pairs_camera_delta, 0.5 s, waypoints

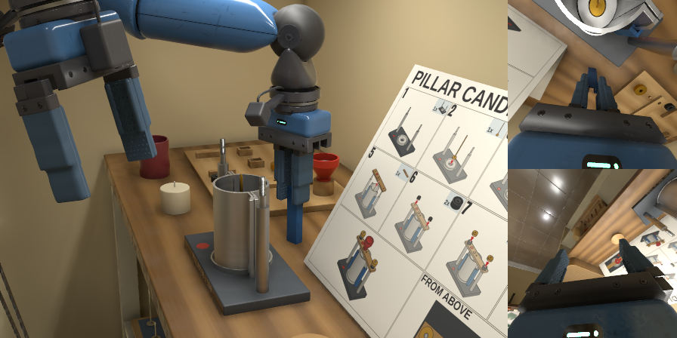R -125 -4 550, 24 94 25, 37 -33 87, 94. L 56 33 921, 0 95 31, -69 -23 69, 19. Base. Camera 1254, 0 -95 -32

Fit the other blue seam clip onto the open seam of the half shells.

R: position x=+0 y=+0 z=+0 | L: position x=+0 y=-13 z=-4 rotation rx=+0.0 ry=+0.0 rz=+0.0 grip=-19 | base forward=+0 left=+0 turn_left=+0.0
